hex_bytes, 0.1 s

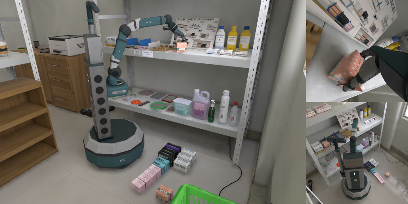R 229 256 1810, 7 99 -15, 90 0 44, 96, tips 15 -10 124, 21 105 124, 4 104 125. Base. Camera 1253, 0 40 92, 100 1 0

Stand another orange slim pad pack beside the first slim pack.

80B7FA80180685B87100F800800800800800800800800800800800800
